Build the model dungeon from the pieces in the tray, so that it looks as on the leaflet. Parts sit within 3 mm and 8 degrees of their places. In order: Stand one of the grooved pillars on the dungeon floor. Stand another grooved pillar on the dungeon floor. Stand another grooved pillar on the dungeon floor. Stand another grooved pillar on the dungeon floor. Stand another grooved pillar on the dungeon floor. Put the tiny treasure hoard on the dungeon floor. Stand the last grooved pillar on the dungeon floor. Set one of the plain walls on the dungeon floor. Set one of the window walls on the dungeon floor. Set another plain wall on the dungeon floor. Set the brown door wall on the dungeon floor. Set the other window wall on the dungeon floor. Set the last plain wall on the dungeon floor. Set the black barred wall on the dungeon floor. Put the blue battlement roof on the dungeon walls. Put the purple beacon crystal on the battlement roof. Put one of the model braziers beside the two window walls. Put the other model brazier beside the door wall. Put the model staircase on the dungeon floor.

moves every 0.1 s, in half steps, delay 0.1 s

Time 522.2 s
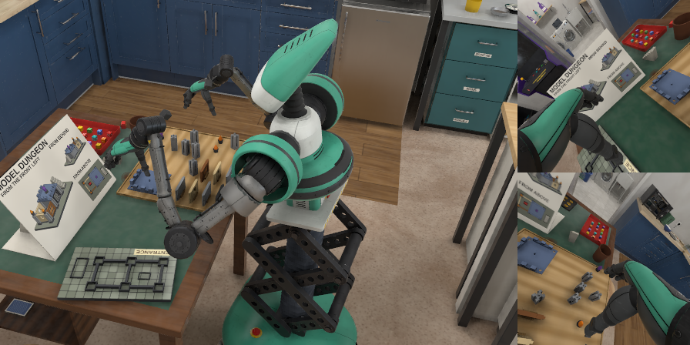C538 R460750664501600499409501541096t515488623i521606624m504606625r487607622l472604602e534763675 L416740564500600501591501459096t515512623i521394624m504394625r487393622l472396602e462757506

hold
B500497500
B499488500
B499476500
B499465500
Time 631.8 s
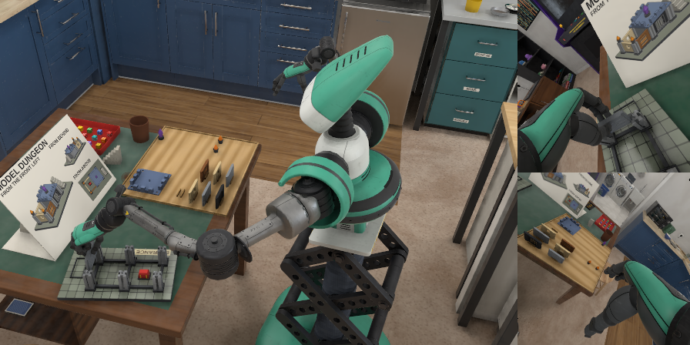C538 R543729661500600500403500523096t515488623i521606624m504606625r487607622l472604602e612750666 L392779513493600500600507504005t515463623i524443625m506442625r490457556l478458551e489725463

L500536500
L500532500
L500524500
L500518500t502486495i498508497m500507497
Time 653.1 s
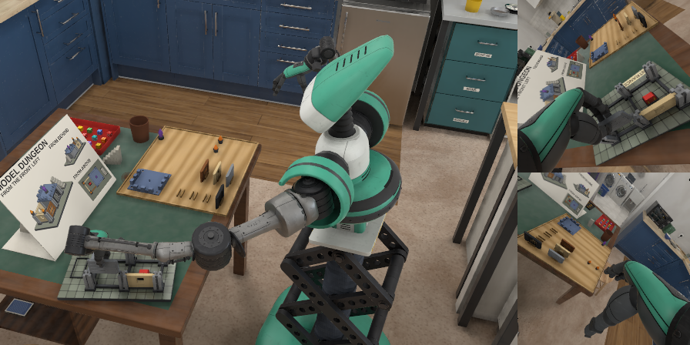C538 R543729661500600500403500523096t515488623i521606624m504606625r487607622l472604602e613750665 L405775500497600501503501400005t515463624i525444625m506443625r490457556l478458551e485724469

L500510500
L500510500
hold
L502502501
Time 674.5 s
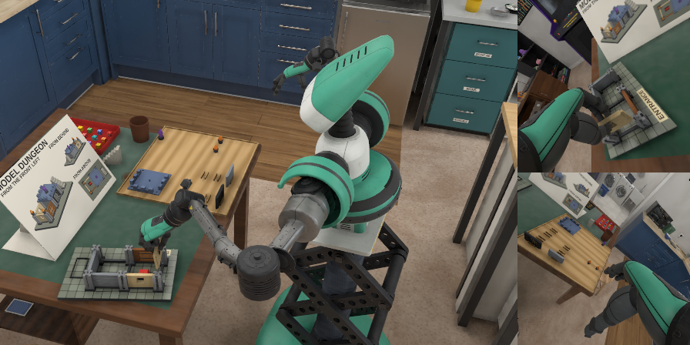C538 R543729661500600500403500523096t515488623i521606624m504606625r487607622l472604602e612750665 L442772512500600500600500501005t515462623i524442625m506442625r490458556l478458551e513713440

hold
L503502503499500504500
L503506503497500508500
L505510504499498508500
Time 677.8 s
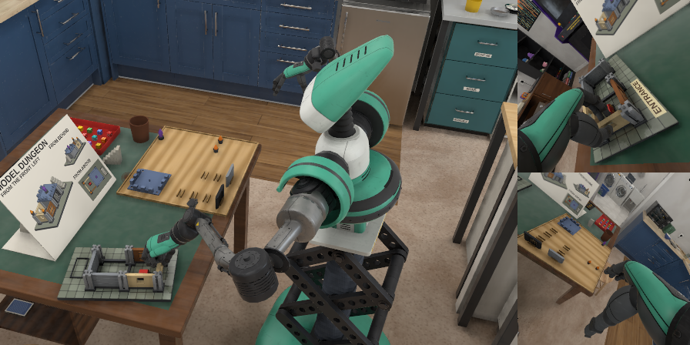C538 R543729661500600500403500523096t515488623i521606624m504606625r487607622l472604602e612750665 L443789513493600498600507502015t516467624i524438625m506437625r490458558l478459553e510717442

L504462506
L512446526501502498500t500501500r500500504l500500502
L521440548t500502501i500499500m500499500r500500502
L530458573501506498500r500500502
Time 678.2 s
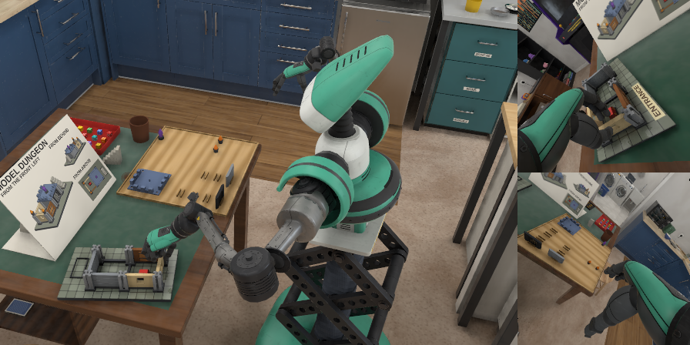C538 R543729661500600500403500523096t515488623i521606624m504606625r487607622l472604602e612750665 L444783515493600499600507501018t515470624i524437625m506436625r490459563l478460556e511716441

L537484590499506497500l501500502e444528541
L540502600499508497500e434534557
L539506602498508499500r500501501
L542508601501506498500l500500501
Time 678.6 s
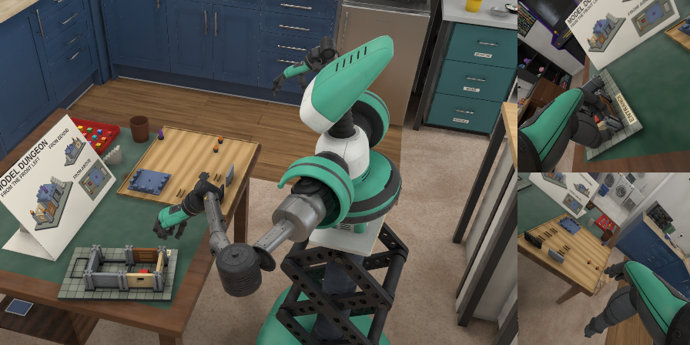C538 R543729661500600500403500523096t515488623i521606624m504606625r487607622l472604602e612750666 L451777533494600499600506497021t515471625i524436625m506436625r490459565l479460558e500721449

L542508599501506498500
L542510599501508498500
L542510601501508498500e453530593
L542510601499508497500e459526598
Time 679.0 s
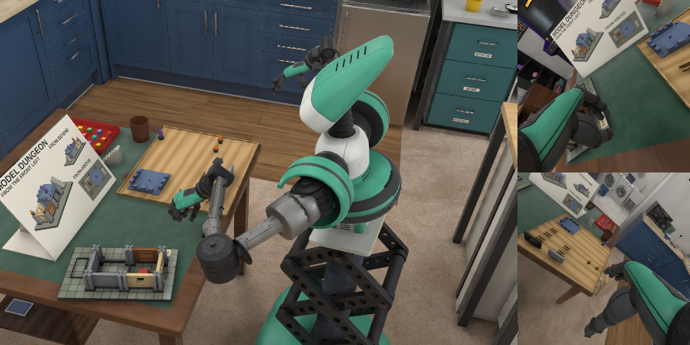C538 R543729661500600500403500523096t515488623i521606624m504606625r487607622l472604602e612750666 L460779554495600499600505492021t515472625i524436625m506435625r490460566l478460559e488730466

L542508601499508497500e467526601
L542508601501506498500e477526602
L542508599501506498500e483522603
L542508599501508498500e490518601
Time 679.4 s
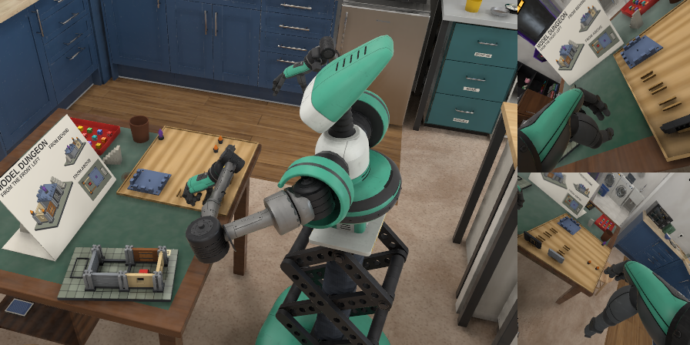C538 R543729661500600500403500523096t515488623i521606624m504606625r487607622l472604602e612750666 L469781575497600499599503487021t515472625i524436625m506435625r490460566l478460559e481736487

L542510599501508498500e499516600
L542508601503508499500e506514598
L542508599503506499500e513510599
L540508598501506498500e520508597
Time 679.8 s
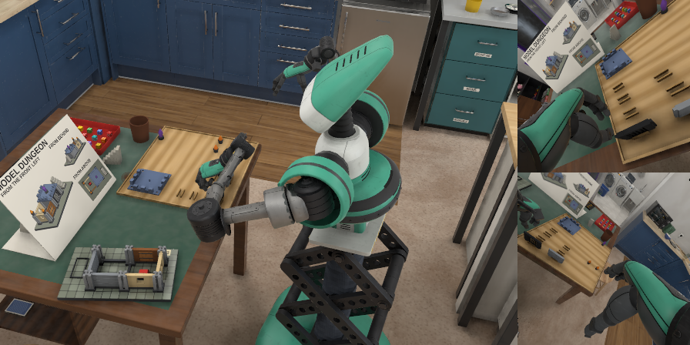C538 R543729661500600500403500523096t515488623i521606624m504606625r487607622l472604602e612750666 L477783597498600499598502481021t515472625i524436625m506435625r490460566l478460559e480739509

L540506598501508498500e525504593
L538508593503508499500e530502586
L535508583503506499500e530502575
L526510561502504501500e525502554
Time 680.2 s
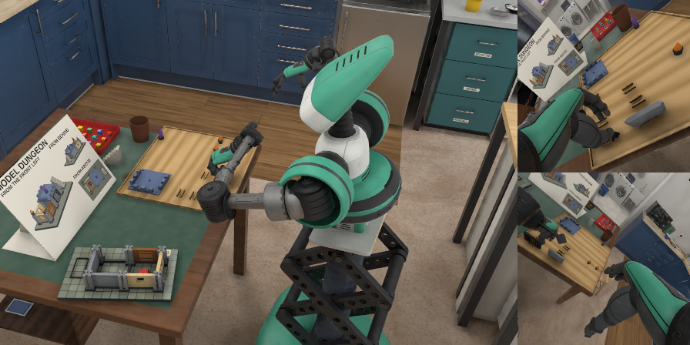C538 R543729661500600500403500523096t515488623i521606624m504606625r487607622l472604602e612750666 L486785617500600499597500477021t515472625i524436625m506435625r490460566l478460559e485740529

L516514538e518502532
L506510517502502501500
hold
hold
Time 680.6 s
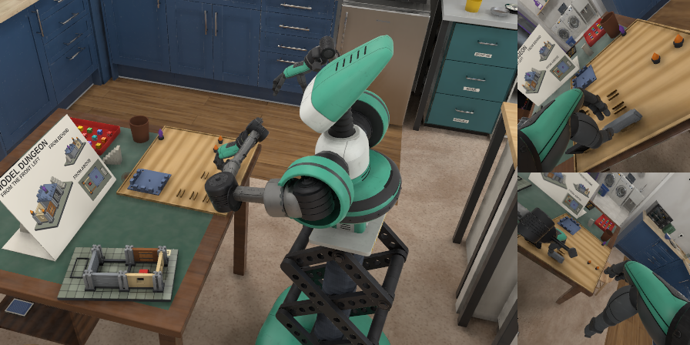C538 R543729661500600500403500523096t515488623i521606624m504606625r487607622l472604602e612750666 L490787627499600500597500475021t515472625i524436625m506435625r490460566l478460559e489740538

hold
L502508511
L504518523500498500500t500496500i500502500m500502500
L505526521t500496499i499500500m500501500
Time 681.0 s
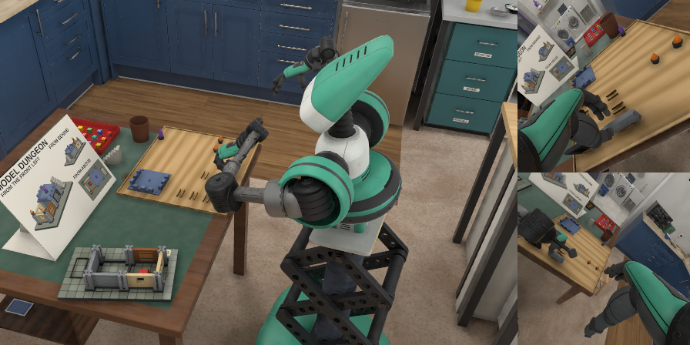C538 R543729661500600500403500523096t515488623i521606624m504606625r487607622l472604602e612750666 L490788627499600500597500474021t515472625i524436625m506435625r490460566l478460559e489740538

L504528512t501491498i500503500m500503499r500499498l501500499
L500518504t500499500i500501500m501500500r500499500l500501500
Lt500495499i500502499m500502499r500500499
L500500500t499502501i500501500m500501501r500500501l500500501
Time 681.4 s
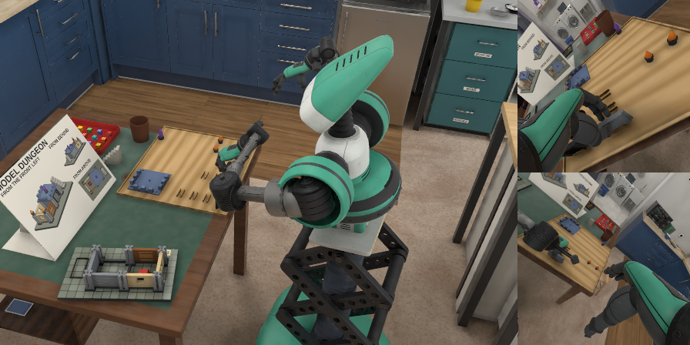C538 R543729661500600500403500523096t515488623i521606624m504606625r487607622l472604602e612750666 L491793631500600500597500475012t516465623i523438625m506438625r490459565l479461559e492742541

Lt500499500m500501500
Lt501494498i500503499m500503499r500500498l501499498
Lt500497500i500502500m500504500r500500501l501500500
Lt500498501i500503501r500500501
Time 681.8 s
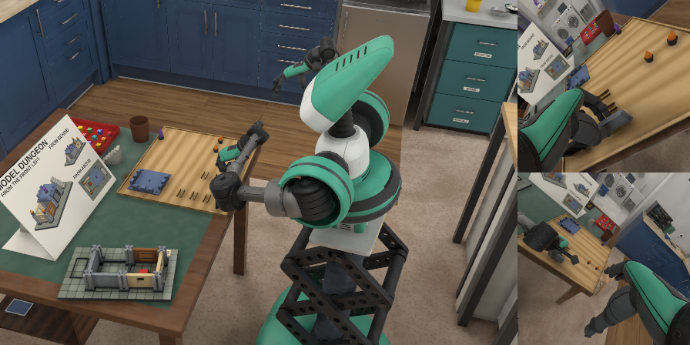C538 R543729661500600500403500523096t515488623i521606624m504606625r487607622l472604602e612750666 L491793631499600500597500475010t515464624i523439625m506439625r490459565l479461559e492742541

Lt500501500i500499500m500499500r500500501
Lt501493497i499502499m500501498r500500498l500500498
Lt502486494i499504498m499504497r500500497
Li499505498m499506497r500500497l500500497
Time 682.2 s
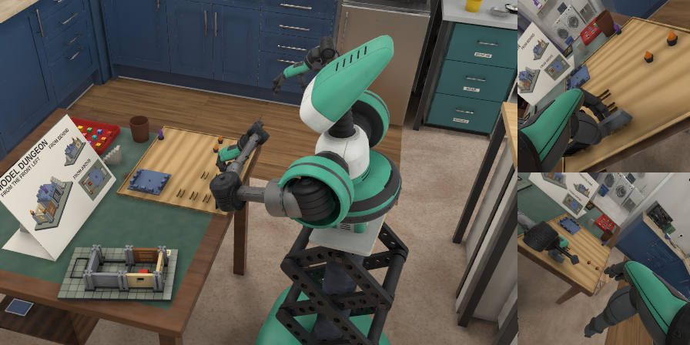C538 R543729661500600500403500523096t515488623i521606624m504606625r487607622l472604602e612750666 L491793631499600500597500475008t515463624i523440625m506440625r490460566l479461559e492742541

Lt501488496i499507498m500507498r500500497l501500497
Lr500500497
Lr500500497l501499498
Lt501487496r500500497l500500498
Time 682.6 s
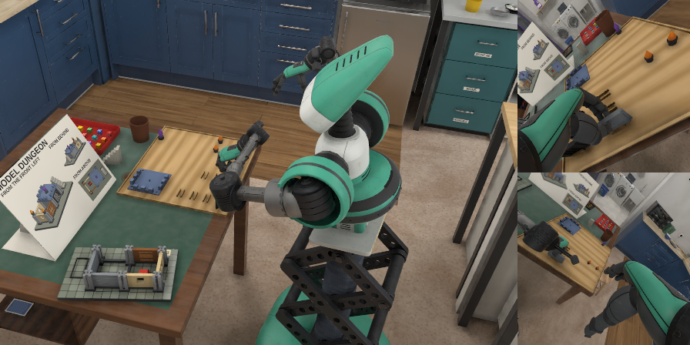C538 R543729661500600500403500523096t515488623i521606624m504606625r487607622l472604602e612750666 L491793631499600500597500475006t516461623i523441625m507441624r490460562l479461555e492742541

Lm499507497l500500498
L500494500r500499497l500500498
L501478498
L498458495
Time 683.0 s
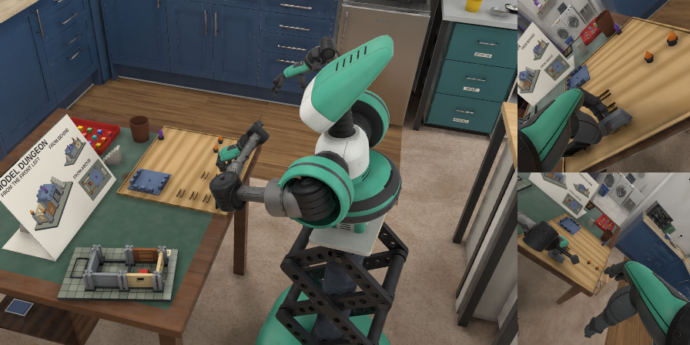C538 R543729661500600500403500523096t515488623i521606624m504606625r487607622l472604602e612750666 L491793631499600500597500475006t515461623i523441625m506441625r490459558l479460553e492742541

L490434481t501487495i499507498r499499499l500499499
L479418465501498498500e470468472
L462426441501496498500e461470449
L451446420500494500500r500499499l500499499e458482429
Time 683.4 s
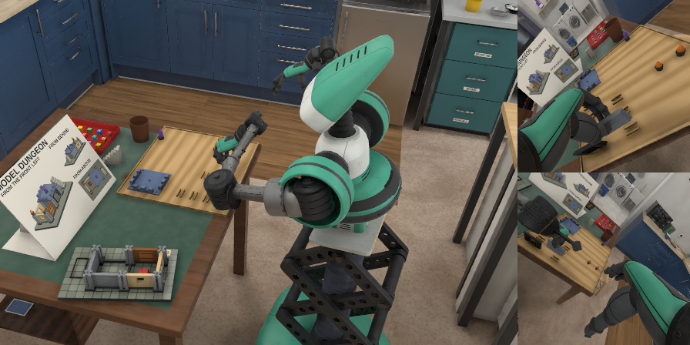C538 R543729661500600500403500523096t515488623i521606624m504606625r487607622l472604602e612750666 L488778625500600501597500476005t515461623i523441625m506441625r490458557l479459552e488738538

L442470408500494500500e462492413
L440486403498494499500e469496405
L439492401498494499500e475496399
L439494401498494499500e483496398
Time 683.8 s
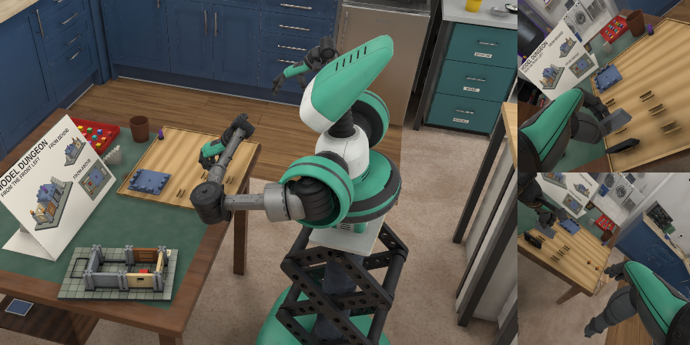C538 R543729661500600500403500523096t515488623i521606624m504606625r487607622l472604602e612750666 L475773606500600501598500480005t515461623i523441625m506441625r490458556l478458551e480735521

L438494402500494500500e491494398
L438494402500494500500e499490399
L441494401498494499500e505488400
L441492401498494499500e510484404
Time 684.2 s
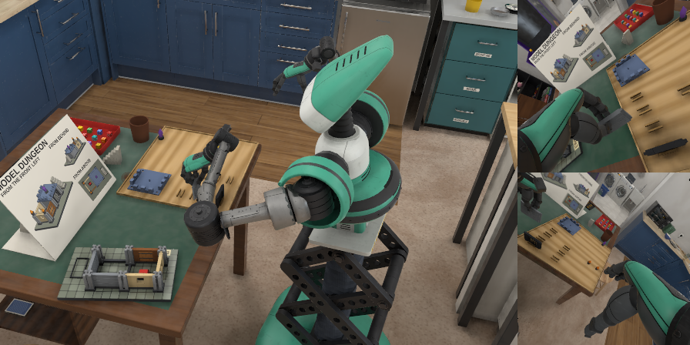C538 R543729661500600500403500523096t515488623i521606624m504606625r487607622l472604602e612750666 L462772585500600501599501484005t515461623i523441625m506441625r490458556l478458551e478734499

L440492403500494500500e518482406
L440494403500494500500e523482408
L440494403500494500500e529482415
L441494401498494499500e532478420
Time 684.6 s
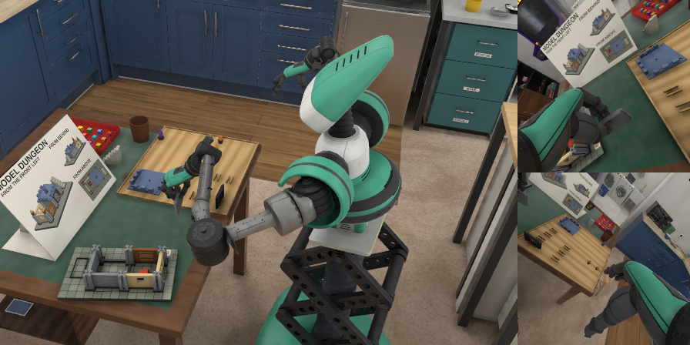C538 R543729661500600500403500523096t515488623i521606624m504606625r487607622l472604602e612750666 L450770565500600500599500489005t515461623i523441625m506441625r490458556l478458551e482731478

L438490402500494500500e536476426
L438494402500494500500e538478433
L438494402500494500500e537476439
L441494401500492500500
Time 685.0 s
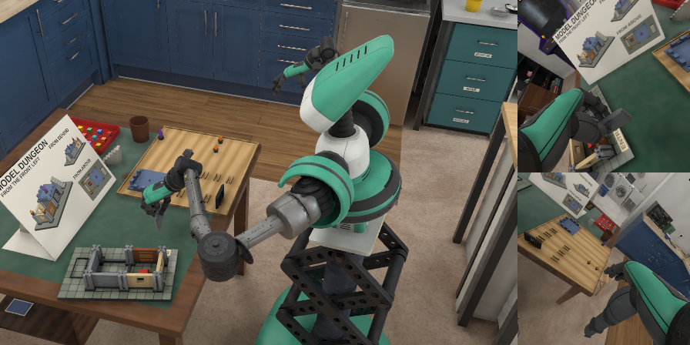C538 R543729661500600500403500523096t515488623i521606624m504606625r487607622l472604602e612750665 L437769544500600500600500493005t515461623i523441625m506441625r490458556l478458551e490726462

L441492401500492500500
L440492403500494500500
L442494408500494500500
L450500417
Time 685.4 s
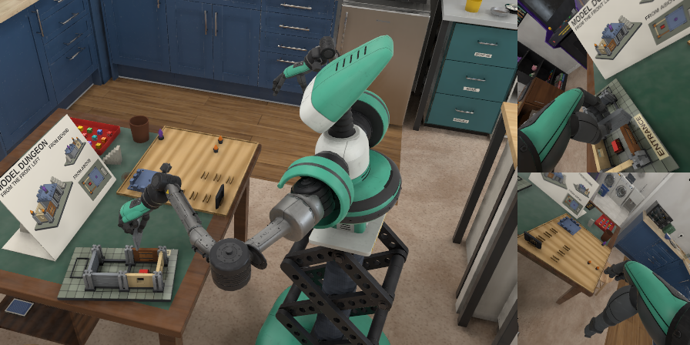C538 R543729661500600500403500523096t515488623i521606624m504606625r487607622l472604602e612750666 L424768524500600500600500498005t515461623i523441625m506441625r490458556l478458551e497722453

L466514443499496502500
L481526470t500487495r500499500
L493520489
hold
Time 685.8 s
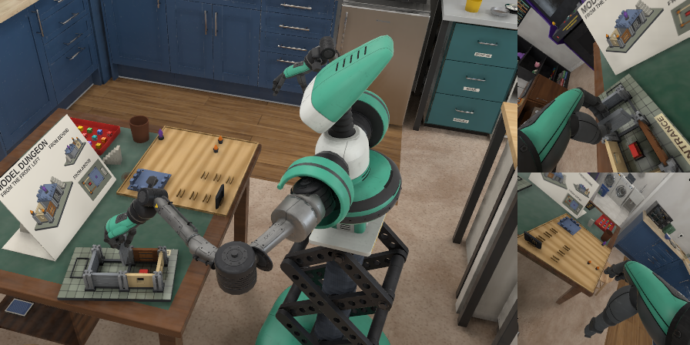C538 R543729661500600500403500523096t515488623i521606624m504606625r487607622l472604602e612750666 L417772513500600500600500500005t515461623i523441625m506441625r490457556l478458551e500721449

L500500500
hold
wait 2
L502502501501502503500
L503506499502504507500
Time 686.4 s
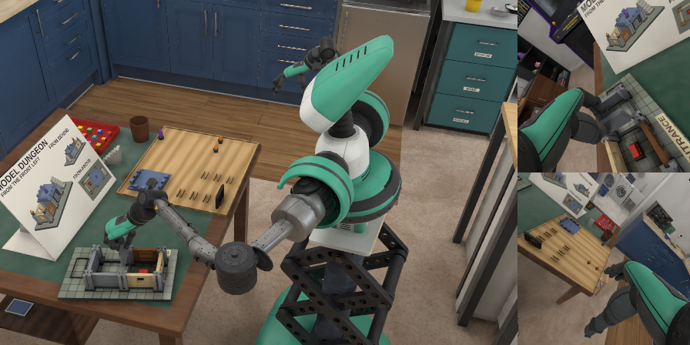C538 R543729661500600500403500523096t515488623i521606624m504606625r487607622l472604602e612750666 L417772513500600500600500500005t515461623i523441625m506441625r490457556l478458551e500721449

L503510497501502509500
L503510499501502509500
L502510501
L503510499500502504500
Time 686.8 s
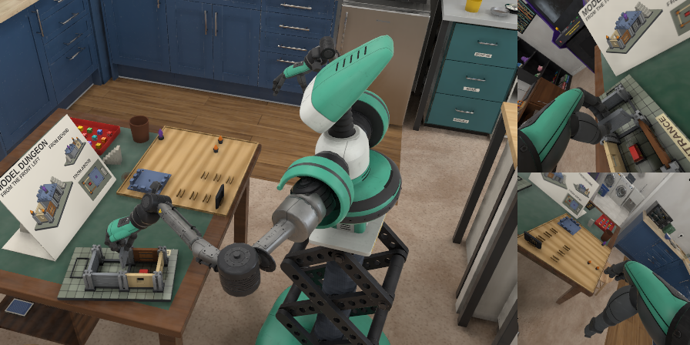C538 R543729661500600500403500523096t515488623i521606624m504606625r487607622l472604602e612750666 L418774513494600501600506498005t515461623i523441625m506441625r490457556l478458551e502720448

L503512499
L500512500
L500512500
L500512500
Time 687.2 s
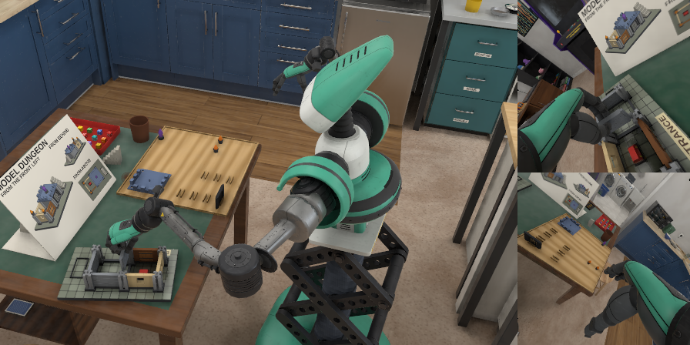C538 R543729661500600500403500523096t515488623i521606624m504606625r487607622l472604602e612750666 L418776513492600501600508497005t515461623i523441625m506441625r490457556l478458551e503720447

hold
hold
hold
L500512500
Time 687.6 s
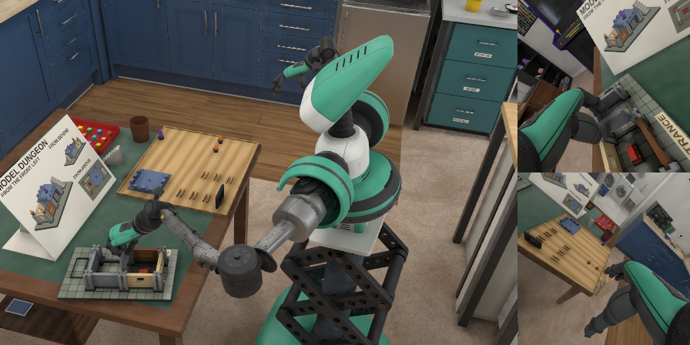C538 R543729661500600500403500523096t515488623i521606624m504606625r487607622l472604602e612750666 L418778513493600501600508497005t515461623i523441625m506441625r490457556l478458551e503721447

L500526500
L500536500
L500536500
L500532500
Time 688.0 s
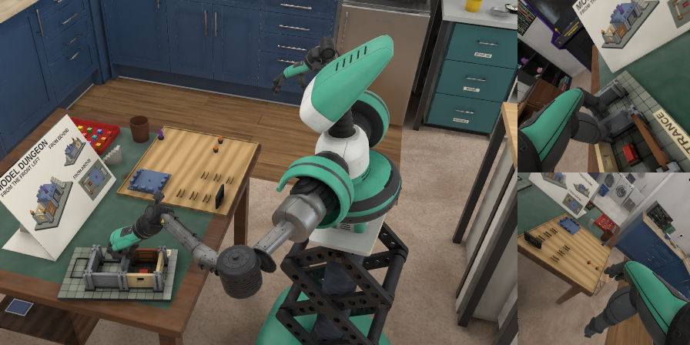C538 R543729661500600500403500523096t515488623i521606624m504606625r487607622l472604602e612750666 L418784513493600501600507497005t515461623i523441625m506441625r490457556l478458551e503722448

L502526501
L500518500
L500514500t500490496i500505498m500506497
L500508500t500497499i500502499m500502499
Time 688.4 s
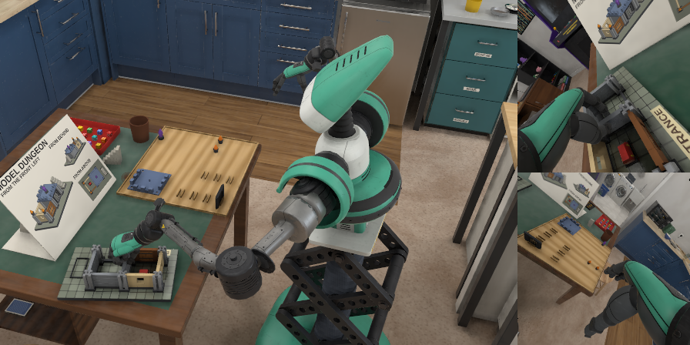C538 R543729661500600500403500523096t515488623i521606624m504606625r487607622l472604602e612750666 L418789513493600501600507497005t515461623i523441625m506441625r490457556l478458551e502724448

Lt500501500i500499500m500499500
Lt500501500i500498500m500498500
Lt500501500i500498500m500498500
Lt500502500i500497500m500497500
Lt500503500m500497500
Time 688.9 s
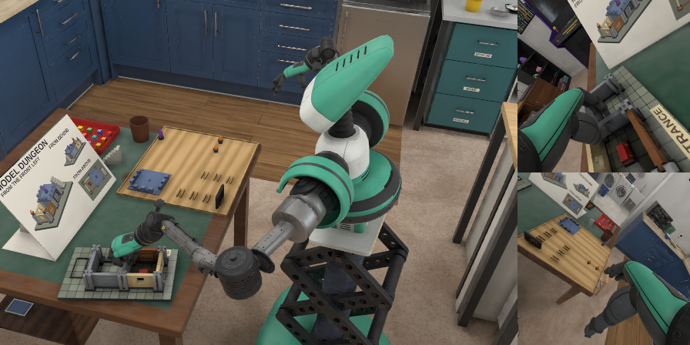C538 R543729661500600500403500523096t515488623i521606624m504606625r487607622l472604602e612750666 L418790513493600501600507497010t515463624i523439625m506439625r490457556l478458551e502724448

Li500499500m500499500
L500496500t500504500r500500503l500501501
L501480503m500500501r500500504l501502505
L507462509t500504501i500499501m500498501r500501504l500501504
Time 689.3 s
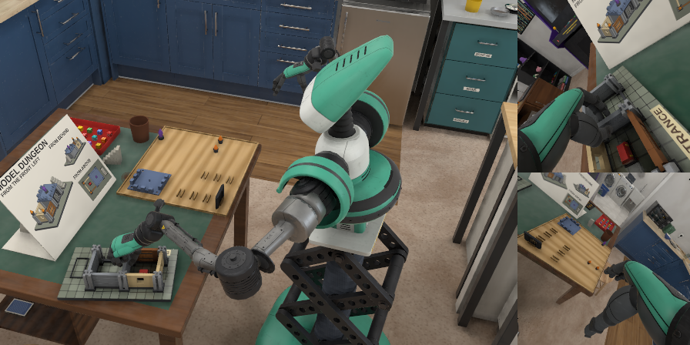C538 R543729661500600500403500523096t515488623i521606624m504606625r487607622l472604602e612750666 L418789513493600501600507497015t515467624i523437625m506437625r490457558l478459551e502724448

L525452531500502500500i500498500r500502506l500501503
L542456554499504497500r500503504l500500502
L556474574499506497500t500501500r500502503e484502513
L564494586499508497500r500500502l501500502e476508523
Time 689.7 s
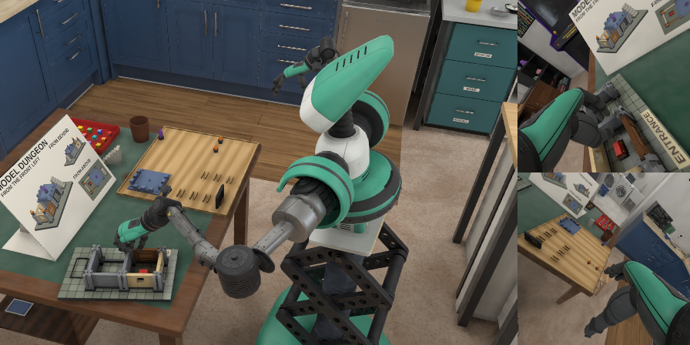C538 R543729661500600500403500523096t515488623i521606624m504606625r487607622l472604602e612750666 L424780521493600501600507495020t515470625i523435625m506435626r490460564l478460556e502723448

L567502591499508497500r500500502
L569506590499508497500l500500502
L569506590499506497500l500500502
L567506589500506496500
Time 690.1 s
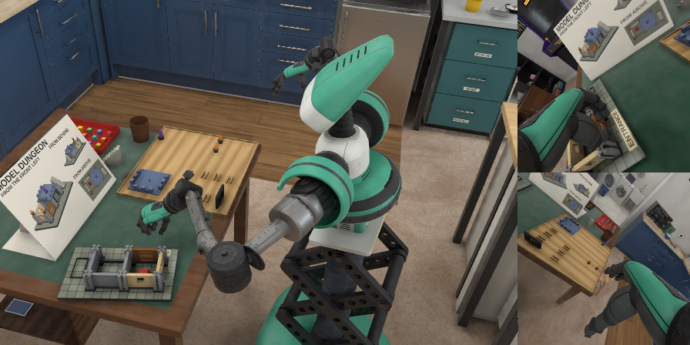C538 R543729661500600500403500523096t515488623i521606624m504606625r487607622l472604602e612750665 L438780539494600501599506490021t515471624i523435625m506435626r490460566l479460558e496726454

L567506589500508496500e464528557
L569506590499508497500e464526563
L569504590499508497500e465528572
L567504589499508497500e469530578
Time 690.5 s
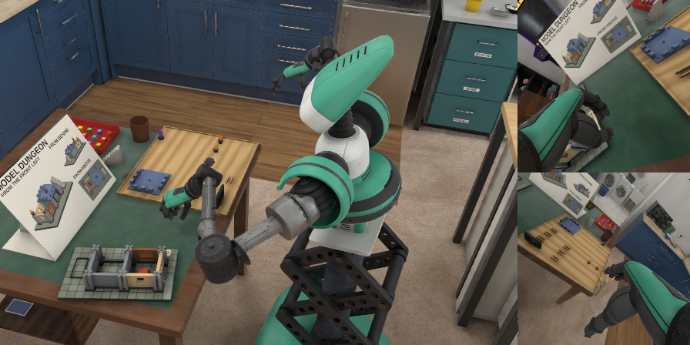C538 R543729661500600500403500523096t515488623i521606624m504606625r487607622l472604602e612750666 L453782558496600501599504485021t515471624i523435625m506435626r490460566l479460559e489732466

L567506589499508497500e473530584
L567504591501506498500e477528590
L569504590501506498500
L567504589499508497500
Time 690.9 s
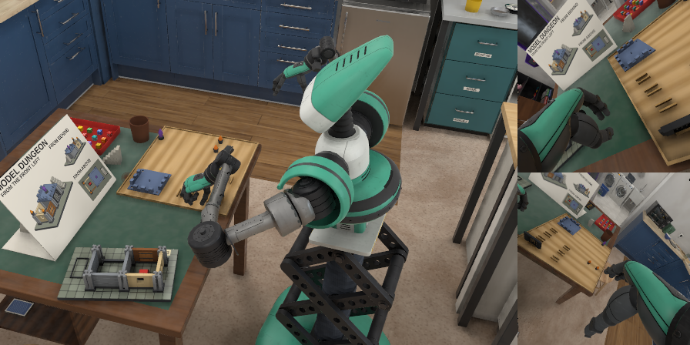C538 R543729661500600500403500523096t515488623i521606624m504606625r487607622l472604602e612750666 L467783577498600500598502480021t515471624i523435625m506435626r490460566l479460559e483738484

L565506584499508497500
L560508575501506498500e501516584
L541518551501504498500e505510555
L520526527
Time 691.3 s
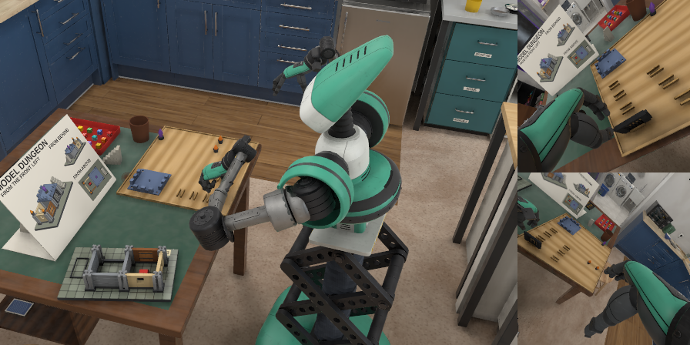C538 R543729661500600500403500523096t515488623i521606624m504606625r487607622l472604602e612750666 L480784594500600500597500475021t515471624i523435625m506435626r490460566l479460559e481743503

L507520509
hold
hold
hold
L503508514
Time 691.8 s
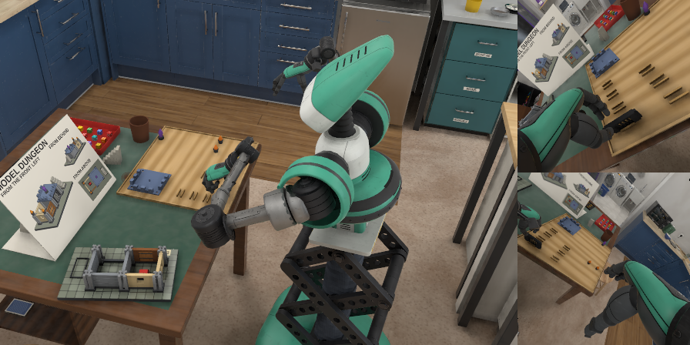C538 R543729661500600500403500523096t515488623i521606624m504606625r487607622l472604602e612750665 L482787596500600500597500475021t515471624i523435625m506435626r490460566l479460559e482745507

L508518524t500497500i500501500m500504499
L507526522t500496500i500504500
L503528514t500497500m500503500
L502518507i500499500m500501500
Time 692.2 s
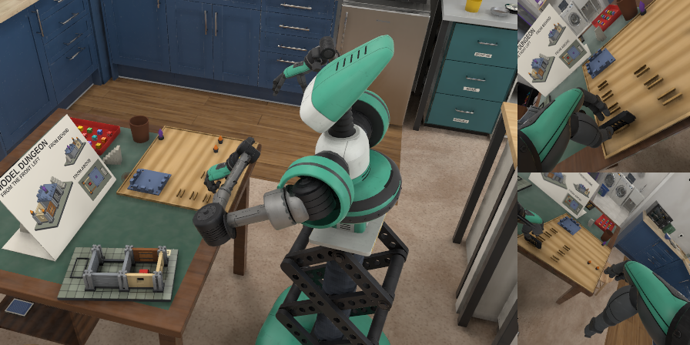C538 R543729661500600500403500523096t515488623i521606624m504606625r487607622l472604602e612750665 L483791600500600500597500475017t515469624i523436625m506438625r490460566l479460559e483747510

L500506500t501493498i500502499m500503499r500500499l500500499
Lt500498500i500501500m500501500r499500500l500500501
Lt500494498i500504499m500503499r500500499l500500499
Lt499499501i500502501m500503501r500500501l501501501
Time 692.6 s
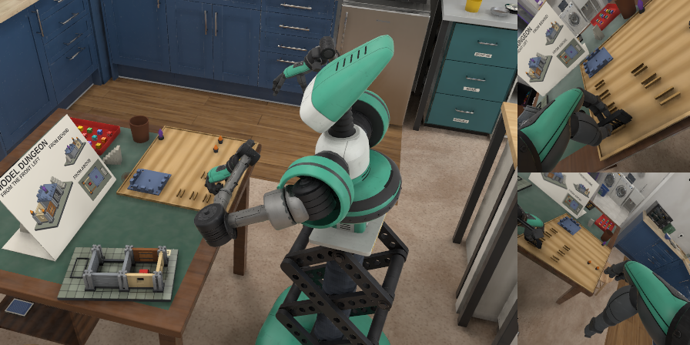C538 R543729661500600500403500523096t515488623i521606624m504606625r487607622l472604602e612750665 L483793601500600500597500475010t516464624i523439625m506440625r490460565l478460559e484747511

Lt500498501i500503501m500504501
Lt500502500i500498500m500499500
Lt501494498i500501499m500502498r500500499l500500499
Lt501487495i499503498m499504497r500500497l500500497
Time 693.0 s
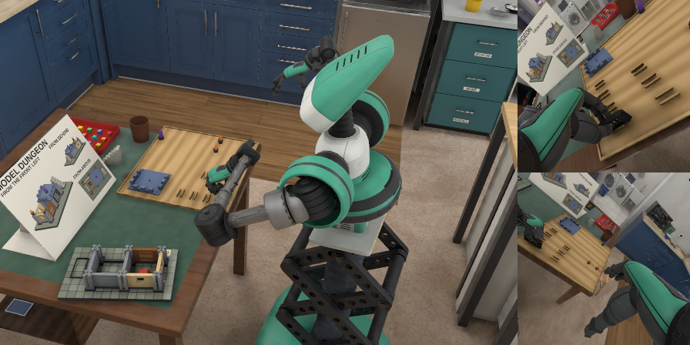C538 R543729661500600500403500523096t515488623i521606624m504606625r487607622l472604602e612750665 L483793601500600500597500475009t515465625i523441626m506442626r490460566l479461560e484747511

Lt501485495i499506498m499507497l501500497
Lt501488495r500500497
Lt501488495i499507498m500509496r500500497l501499497
hold
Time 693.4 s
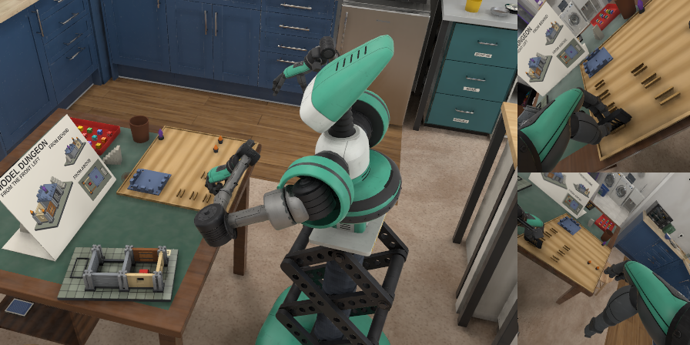C538 R543729661500600500403500523096t515488623i521606624m504606625r487607622l472604602e612750665 L483793601500600500597500475006t515461623i523441625m506441625r490460563l479461557e484748511

Lr500500497
L500496500t501487496r500500497l500500498
L499482497
L493464491499504502500m499507497r500499497l500500498
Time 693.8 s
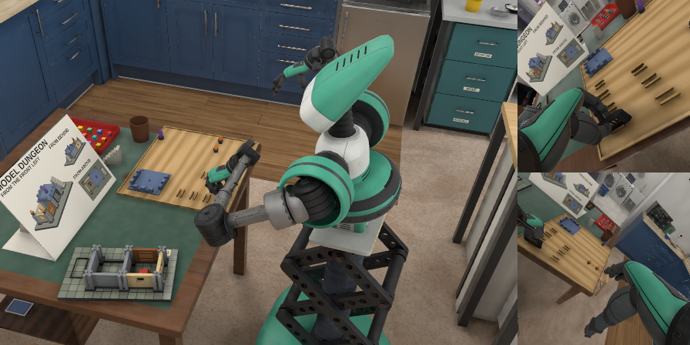C538 R543729661500600500403500523096t515488623i521606624m504606625r487607622l472604602e612750665 L483793601500600500597500475006t515462623i523442625m507442625r490460560l479460554e484747511

L474456473500514500500
L451456454500524500500e479462424
L436466438500530500500r499499499l500499499e484458398
L428476431500534500500e497460388
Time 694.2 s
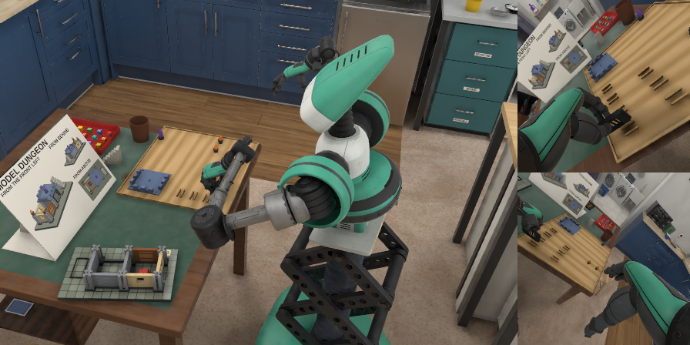C538 R543729661500600500403500523096t515488623i521606624m504606625r487607622l472604602e612750665 L478785595500600500594500466006t515462624i523441625m506442625r490459557l479460552e481743503

L425480427501536498500
L425480427501536498500r500498499l500499499
L426480428500536500500
L426482428500536500500
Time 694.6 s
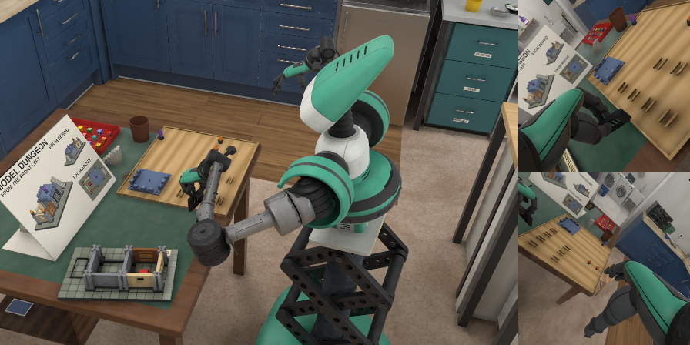C538 R543729661500600500403500523096t515488623i521606624m504606625r487607622l472604602e612750665 L462781580500600500582500443005t515462624i523441625m506442625r490458557l478459551e483735480

L426482428501536498500
L425482427501536498500
L424480429502538501500
L426480430502538501500e516476468
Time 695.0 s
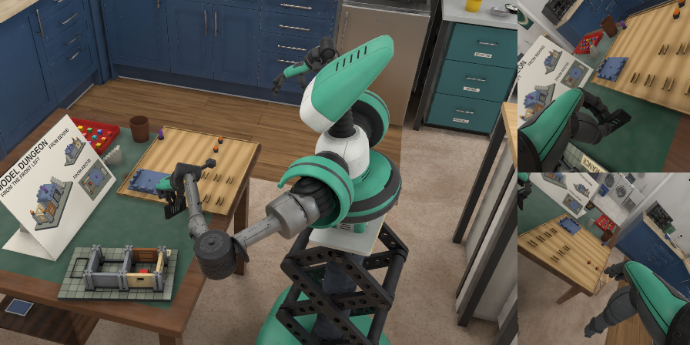C538 R543729661500600500403500523096t515488623i521606624m504606625r487607622l472604602e612750665 L446777565500600500564500424005t515462624i523441625m506442625r490457556l478458550e488728465

L426480428500538500500e509480482
L426480428500536500500
L428480429500536500500
L428482429500538500500
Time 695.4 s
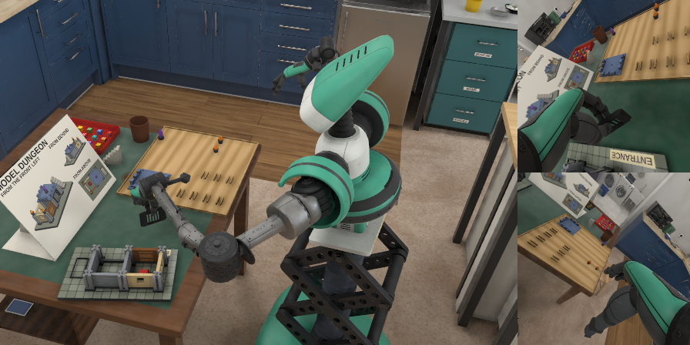C538 R543729661500600500403500523096t515488623i521606624m504606625r487607622l472604602e612750665 L430773550500600500542500409005t515462624i523441625m506442625r490457556l478458550e490724461

L428482431500538500500
L428482431500538500500
L431484434500536500500
L439490441500530500500
